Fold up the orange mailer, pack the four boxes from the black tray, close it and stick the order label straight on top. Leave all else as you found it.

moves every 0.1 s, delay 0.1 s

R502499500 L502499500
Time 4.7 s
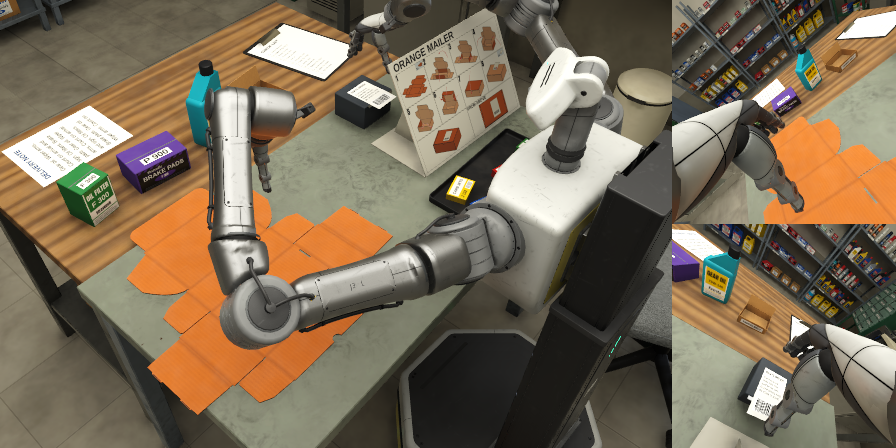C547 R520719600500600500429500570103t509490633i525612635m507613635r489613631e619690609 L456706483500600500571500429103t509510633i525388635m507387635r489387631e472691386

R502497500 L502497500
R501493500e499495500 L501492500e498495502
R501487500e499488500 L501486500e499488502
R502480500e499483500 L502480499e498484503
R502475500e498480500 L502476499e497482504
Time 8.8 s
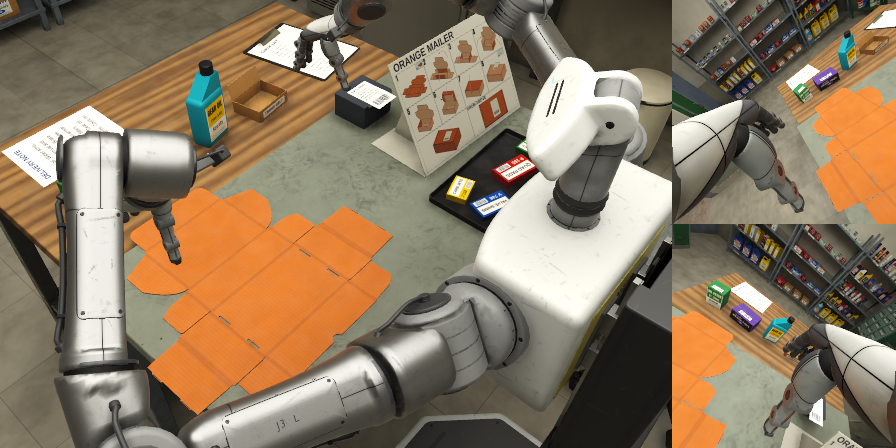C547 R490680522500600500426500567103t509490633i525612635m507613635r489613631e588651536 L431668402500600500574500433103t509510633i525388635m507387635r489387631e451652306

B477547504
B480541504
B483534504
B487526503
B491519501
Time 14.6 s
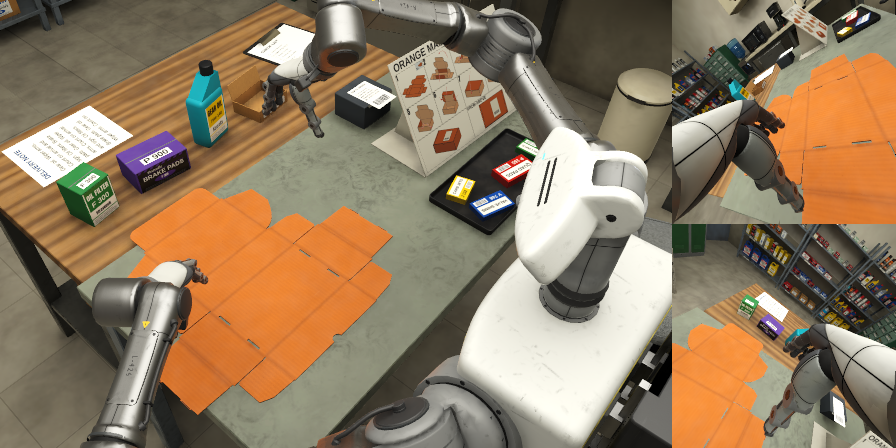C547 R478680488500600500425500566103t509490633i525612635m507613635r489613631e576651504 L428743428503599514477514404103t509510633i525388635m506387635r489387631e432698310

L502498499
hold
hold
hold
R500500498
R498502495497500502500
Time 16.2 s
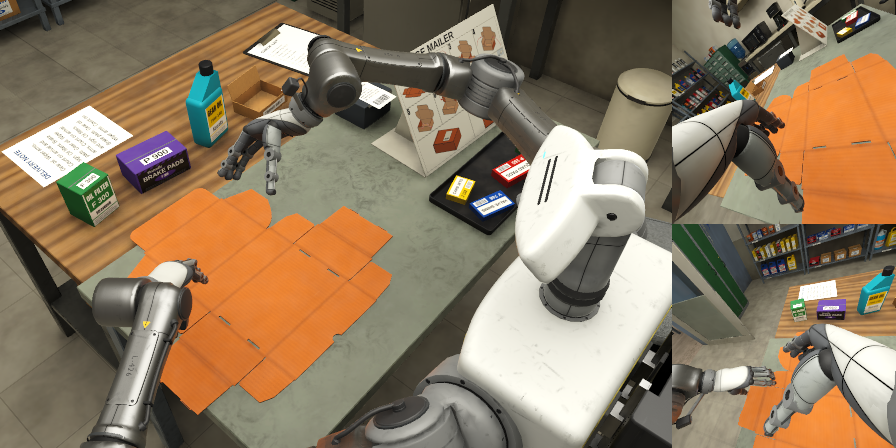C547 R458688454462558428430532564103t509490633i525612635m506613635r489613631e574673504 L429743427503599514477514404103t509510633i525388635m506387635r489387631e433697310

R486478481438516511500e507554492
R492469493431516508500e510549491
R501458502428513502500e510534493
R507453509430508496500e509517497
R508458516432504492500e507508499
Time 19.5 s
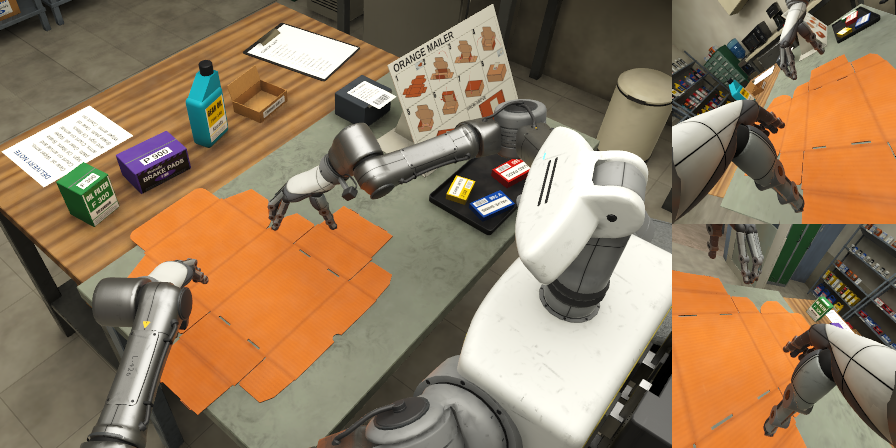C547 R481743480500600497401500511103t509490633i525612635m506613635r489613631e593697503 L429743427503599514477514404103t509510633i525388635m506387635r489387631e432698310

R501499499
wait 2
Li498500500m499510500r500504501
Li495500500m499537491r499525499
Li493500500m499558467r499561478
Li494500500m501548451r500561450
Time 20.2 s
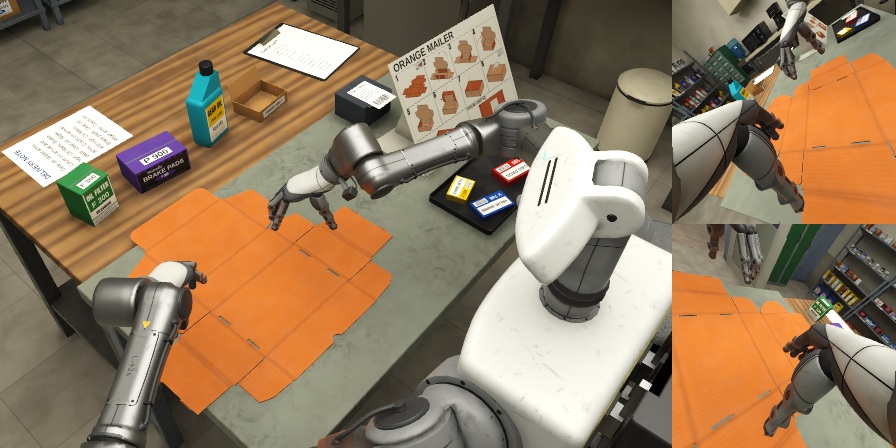C547 R481743480499600497401500511103t509490633i525612635m506613635r489613631e593697503 L428743427503599514477514404092t509510633i521388635m506416630r488407631e432698310

Li498500500r502534446
Li498499500m501506484r501508466
Lm500502493
Lm500501495r501500496
Lm500500496
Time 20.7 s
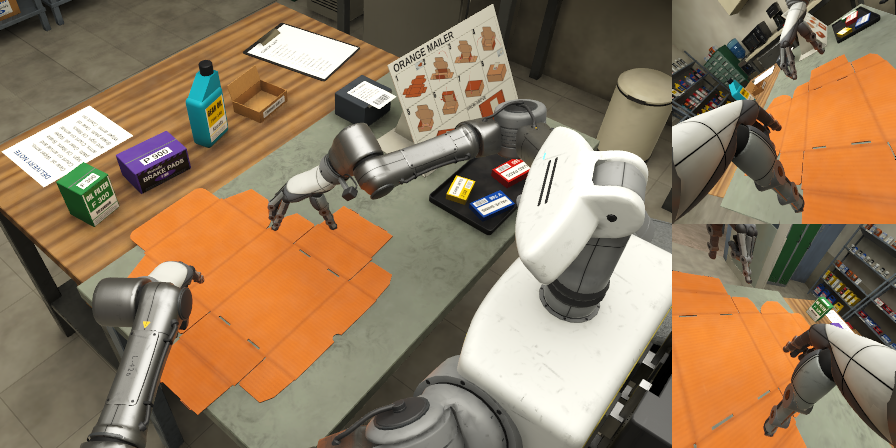C547 R481743480499600497401500511103t509490633i525612635m506613635r489613631e593697503 L429743427503599514477514404073t509510633i516389635m506453583r489457572e432698310

Ri498500500m499490500r500496501
Ri495500500m499463491r499475499
Ri493500500m499442467r499439478
Ri494500499m501452451r500439450
Ri497500500r502466446
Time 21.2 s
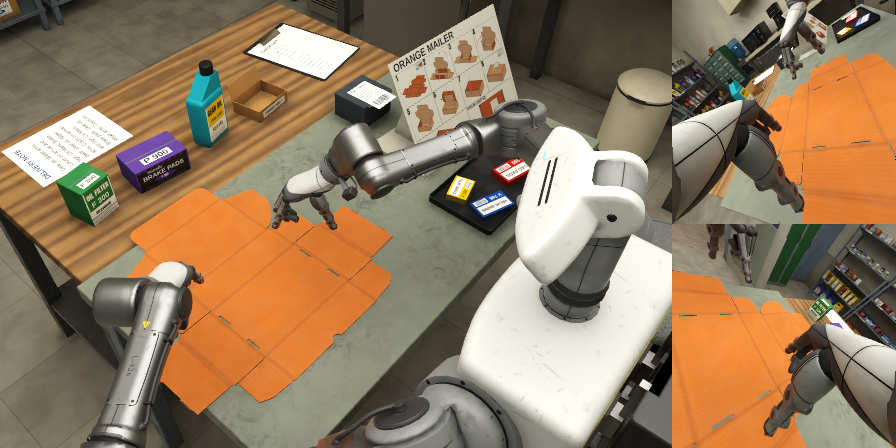C547 R481743480499600497401500511079t509490633i519612635m506560612r487562619e593697503 L428743427503599514477514404073t509510633i516389635m506453580r490456571e432698310

Ri498502499m501494484r501492466
Rm500498493
Rm500499495r501500496
hold
hold
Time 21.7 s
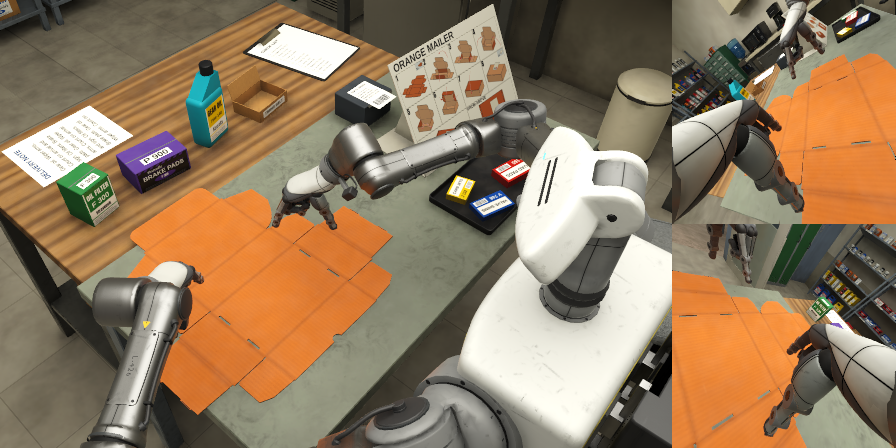C547 R481743480499600497401500511073t509490633i516612634m506547581r490543571e593697503 L429743427503599514477514404073t509510633i516389635m506453580r490456571e432698310

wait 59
R496504502t500504501i500494502 L497503502t501496501i500502501
R491510504t501507501i500490502 L493508505t501493501i500505501
R488512504t501509501i500488501 L491510507t502491501i500509501
R488511504t502510500i500490500 L491509506t502490500i500510500
R489511503t502509500i500492498 L492508506t502491500i500510500
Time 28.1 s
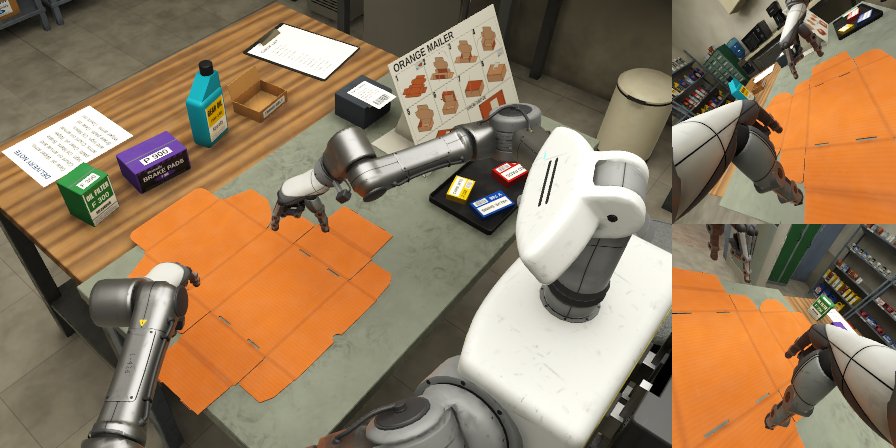C547 R478747481500600496401500511060t510497634i516601636m506547581r490544571e590700502 L426746429503599514477514404062t510503634i516396636m506453580r490456571e433699312

R490511504t502509498i500491495 L492508506t502491497i500509496
R489511504t502509494i500491491 L491509506t502491494i500510493
R489511504t502509491i500491490 L491509506t503491491i500509490
R489511503t502509490i500496495 L492509506499500500500t502491491i500506493
R489511504t501504495i500496497 L492509505t501496495i500504495
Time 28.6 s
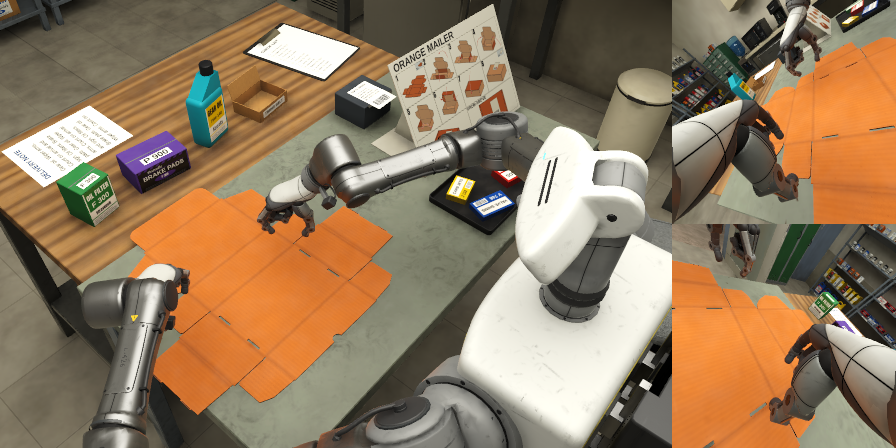C547 R471753483500600496401500511036t513514628i516585626m506547581r490544571e584703500 L420751433504599514477514404037t513486628i516414628m506453580r490456571e433701317

R489511504t501502497 L492509506t501498497i500503498
R490511504t500501499 L492510505t500499499
R491513503t500502500 L493510505
R494514502t499501503i500497500m500500499 L494511505t499500503i500503499
R497516501t500506501i501492498m500500497r500500498 L497512503t500494501i501508498m500500498r500500498
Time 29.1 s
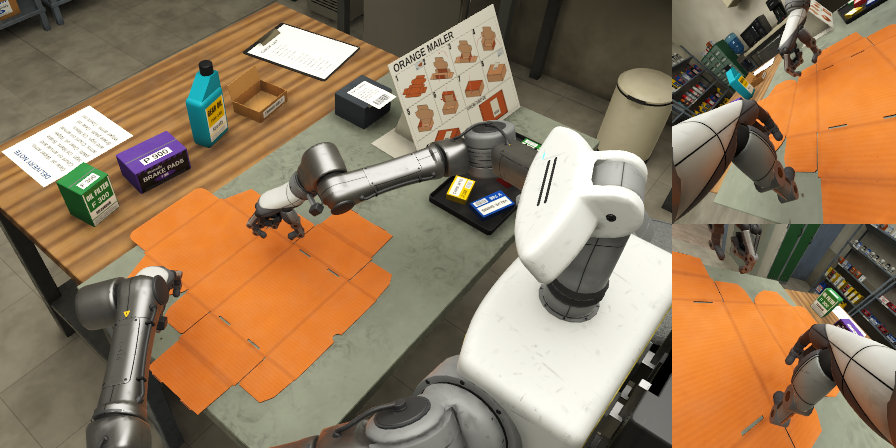C547 R465760486500600496401500511029t514519622i516581624m506547581r490544571e578706497 L415757436504599513477513404029t514481622i517418624m506453580r490456571e434704323

R500515500t500500499i500501500m500501500r499500500 L500512501t500499500i500501500m501500500r499500500
R501509499t500500498m500500501 L500507500t500500498i499497501
Rr500500501 Li499495501m500500501r500500501
L501499499
hold
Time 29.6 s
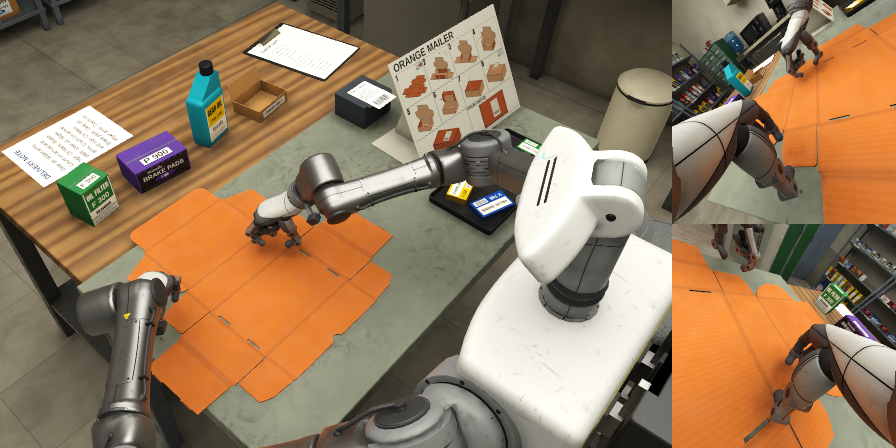C547 R464767486500600497401500511027t515520622i517581623m506547580r489544571e577710495 L414763437504599513477513404027t515480622i517419623m507453580r489456571e435706325

R501499500
R501502500
R501504500
R501504499
R501504499
R501505499
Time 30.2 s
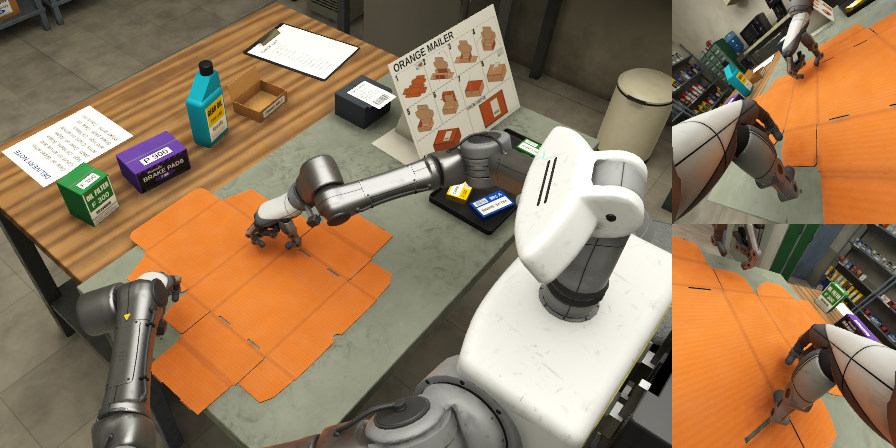C547 R464768486500600497401500511027t515520622i517581623m506547580r489544571e577711495 L414763437504599513477513404028t515480622i516419623m507453580r489456571e435706325

R501505500
R501505500
R502507500
R501499500
hold
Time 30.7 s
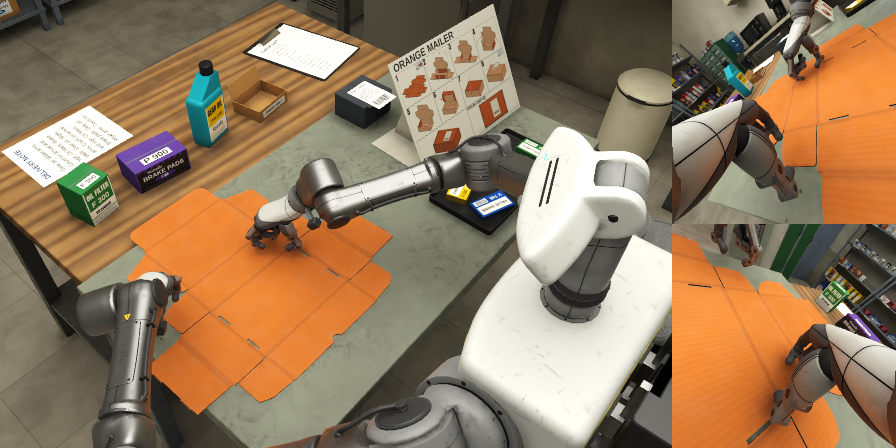C547 R464770486499600497401499511028t515520622i517581623m506547580r489544571e577712494 L414762437503599513477513404028t515480622i516419623m507453580r489456571e435706325

hold
hold
hold
hold
R502502499 L502509499
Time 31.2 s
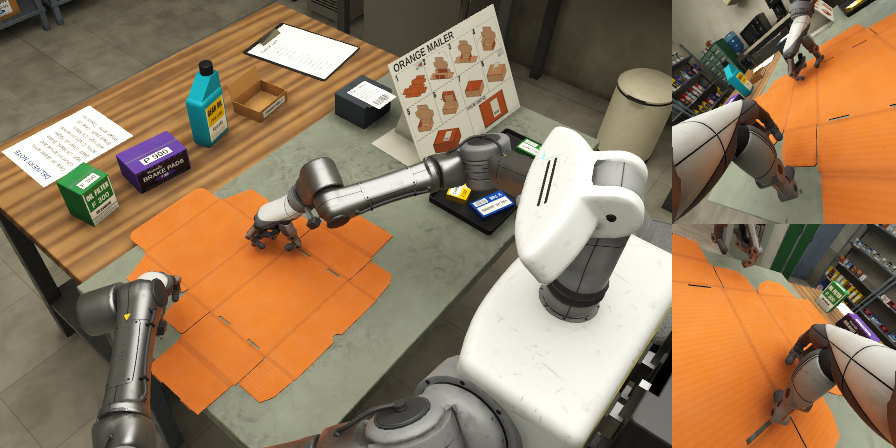C547 R463769486499600497401500511027t515520622i517581623m506547580r489544571e577712494 L414762437504599513477513404028t515480622i516419623m507453580r489456571e435706325

R502505498 L503518499501499500500
R502507498i500500501 L503518500
R502509498 L502513501
R502510498 L501507501
L502503501
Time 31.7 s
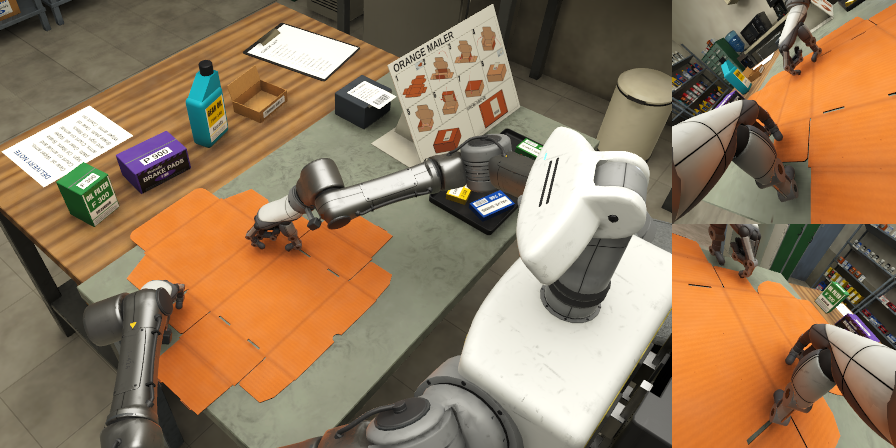C547 R463770486499600497401499511028t515520622i517581623m506547580r489544571e577712494 L415769437503599514478514404028t515480622i516419623m507453580r489456571e437710326

L503503503t500500501
R502510498499500498500 L505503505
L506503506
Ri500500502 L507502506
Rt500501502 L507502506t500499502
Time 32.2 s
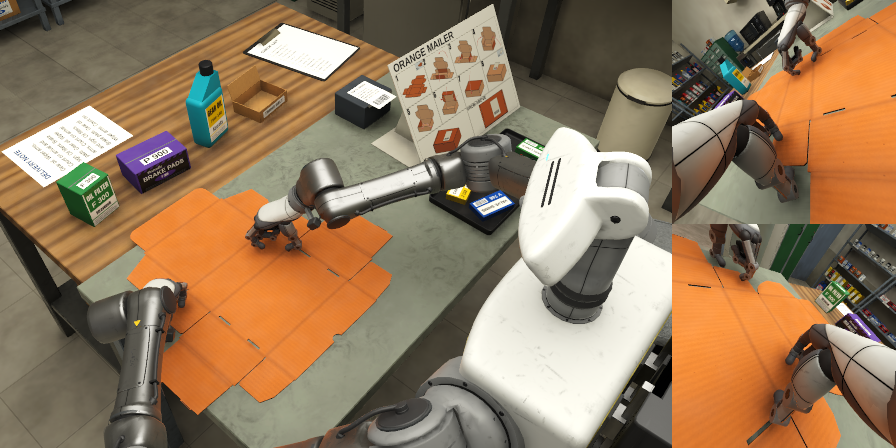C547 R463770486499600496401499511028t515520621i517581622m506547580r489544571e577712494 L416770439503599513478514403028t515480621i516419623m507453580r489456571e437710327

L506503505
Ri500500503
L505503502t501495501
L504500502t501493501
L504496502502500499500
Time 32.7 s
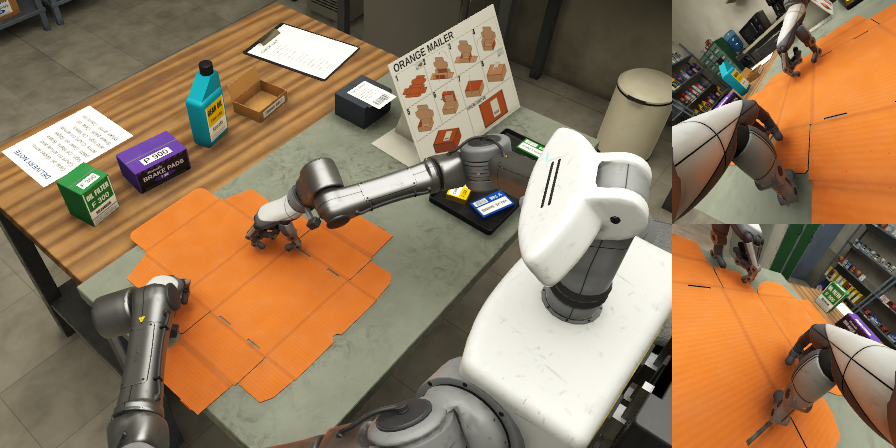C547 R463769486499600496401499511028t515520622i517581623m506547580r489544571e577712494 L417769440503599513478513403032t514484623i516419623m507453580r489456571e437710329

Rt500502501 L505491502t501491500
L505485503503500499500t502490499
Ri499502502 L506481505504500499500t502489498
L509479507504500499500t502488497
Rt500503501 L512478511504500499500t503486497
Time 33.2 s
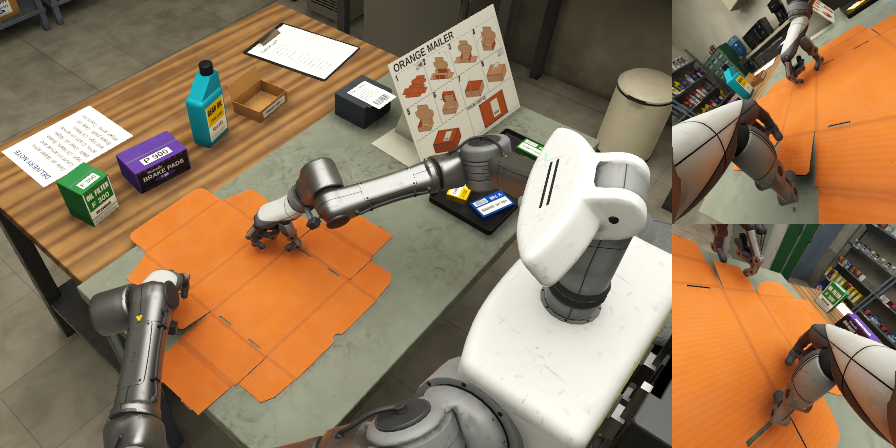C547 R463769486499600496401499511028t515519622i517580623m506547580r489544571e577712494 L418764441503598517477517404033t514486624i516419623m507453580r489456571e436709327

L515479515504499498500t503485497
Ri499502502 L519484519503499498500t503483497
L521490523t502486498
Ri499502502 L523499525
L522502525e504504520
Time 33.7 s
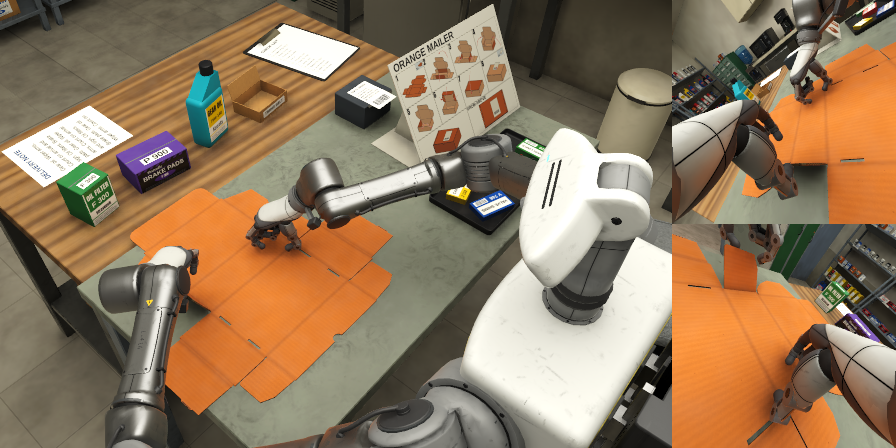C547 R464769486499600497401499511027t515521622i516581624m506547580r489544571e577712494 L425753448505598521478522405021t516474620i516419623m507453580r489456571e436708330

L520505522t500500501
L517507519t500502501
L511505511t499504501
L504501504t499505501
Lt499505501
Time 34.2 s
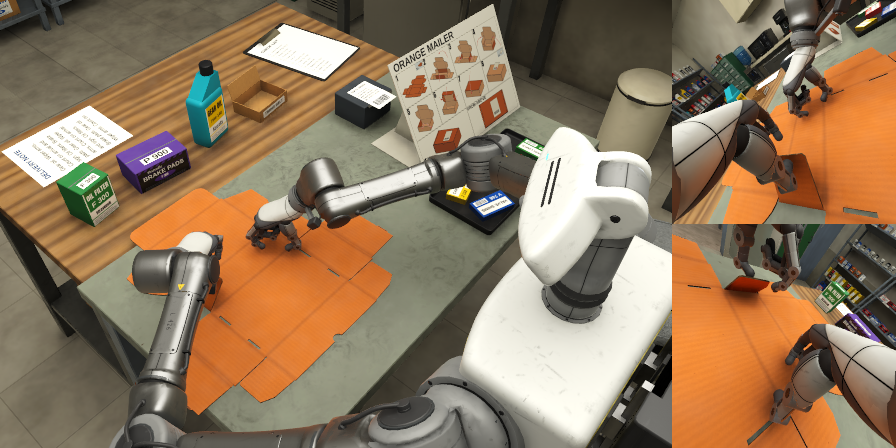C547 R463769486499600496401499511027t515520622i516581624m506547580r489544571e577712494 L434756459505597522478522405020t516472621i516419623m507453580r489456571e438711339

Lt499505501
Lt499504500
Lt499503500
L499501500t500502500
hold
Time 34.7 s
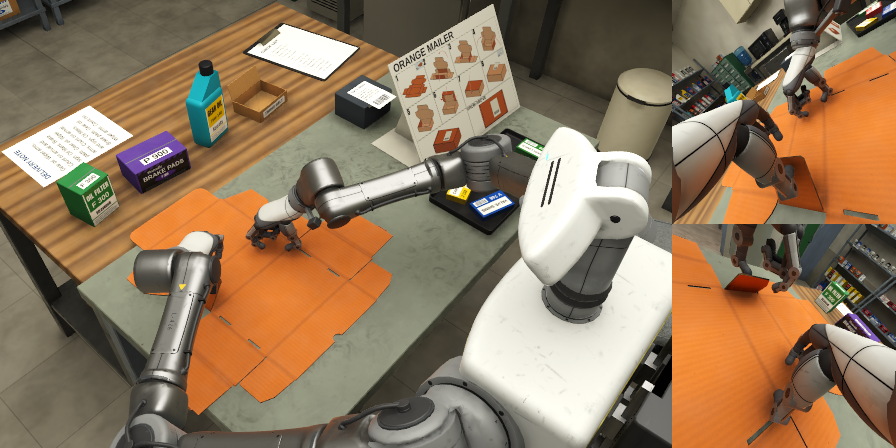C547 R464769486499600496401499511027t515520622i516581624m506547580r489544571e577712494 L434756460505597522478523405027t515480622i516419623m507453580r489456571e438711339

Rt500501500i499502501 Lt500501500
hold
Ri500502501
Lt500499500
L503505503499500500500
L508513509497500501500
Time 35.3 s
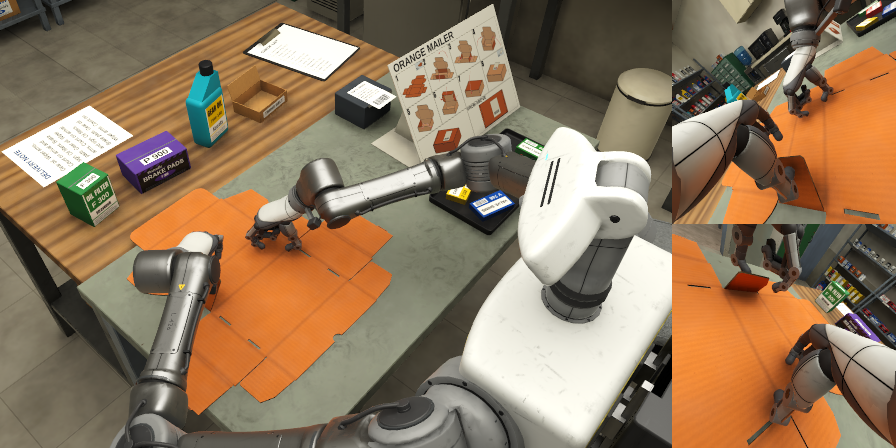C547 R464770486499600496401499511027t515520622i517581623m506547580r489544571e577712494 L434756460505597522478522405029t515481622i516419623m507453580r489456571e438711339

Ri499502502 L510518512496500501500t500499500
Rt500502502i499502503 L509519511495500501500
L507517508496500501500t500499500
L505515505498500501500
L502513502499500501500t500499500
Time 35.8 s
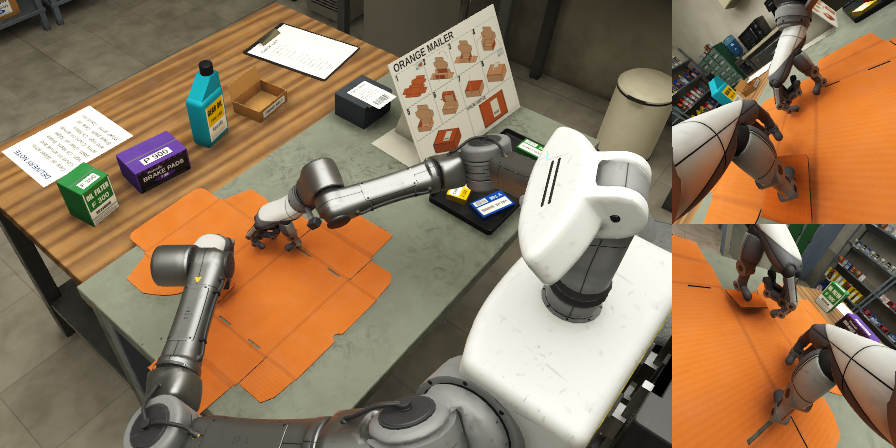C547 R464769486499600496401499511027t515520622i516581623m506547580r489544571e577712494 L439766465504599514478515404028t515480622i516419623m507453580r489456571e441713347

Rt500501501 L501510500t500499500
L501509500
Lt500499502
L501508501
Lt500499503
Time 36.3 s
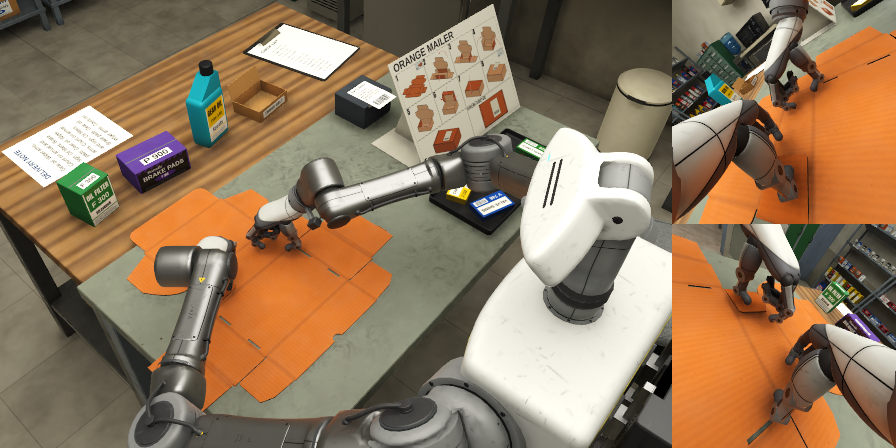C547 R464769486499600496401499511027t515521622i516582624m506547580r489544571e577712494 L439767465503599513477514404027t515480620i516419623m507453580r489456571e442714348

Ri500501502 L498498498502500499500
Rt500500501 L494482492505500498500t500499504
L490467488506500498500
Rt500501501 L488460485505500499500t500501501
L487460484504500499500t500501499
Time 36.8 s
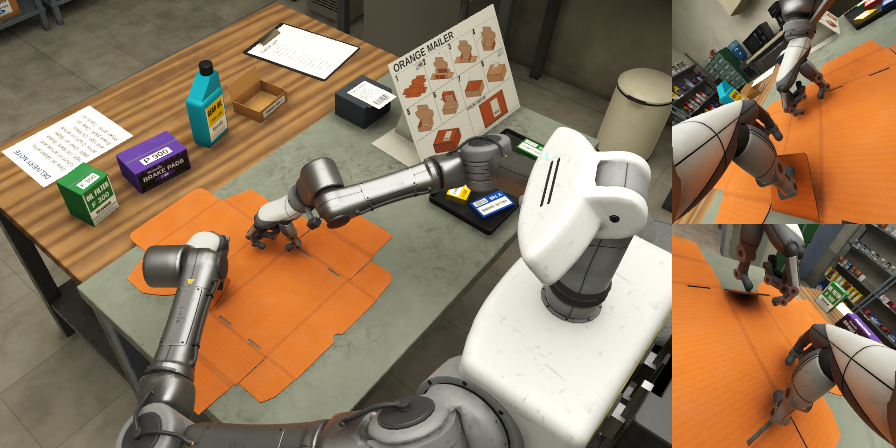C547 R463769486499600496401499511027t515520622i517581623m506547580r489544571e577712494 L436758462504598519478519404027t515479624i516419623m507453580r489456571e440712343

Ri500502502 L486462483
L488470485500503501500
L492484489498509505500t500500499
Ri500503502 L495494491496513507500
L497497492495514508500
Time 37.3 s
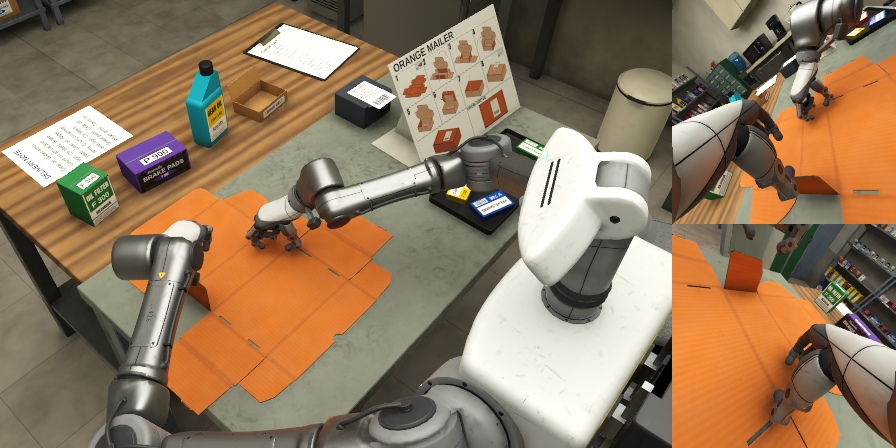C547 R463769486499600496401499511027t515520622i517581623m506547580r489544571e577712494 L430743454501598520469519407027t515480622i516419623m507453580r489456571e434703335

L497497492495514508500
L496497491495514508500
L496497491496514508500
L496498491496514508500
L497498494496511506500
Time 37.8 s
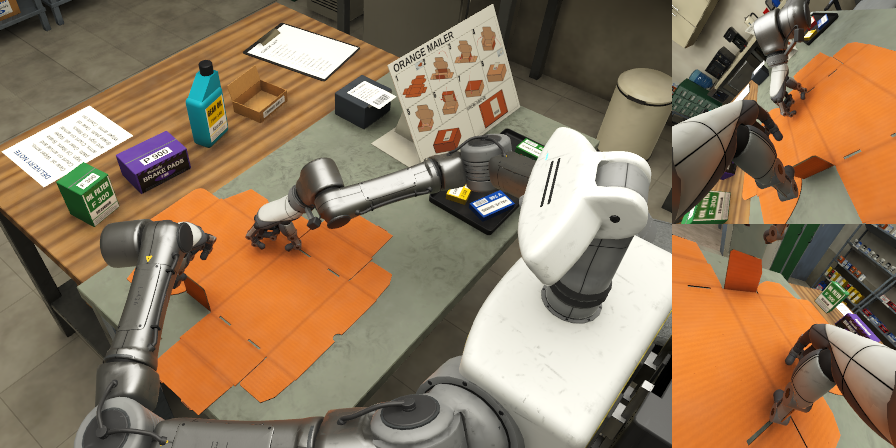C547 R463769486499600496401499511027t515520622i517581623m506547580r489544571e577712494 L427742449490599513443505418027t515480622i516419623m507453580r489456571e432696337

L499499497498505503500
Le499495503
hold
hold
hold
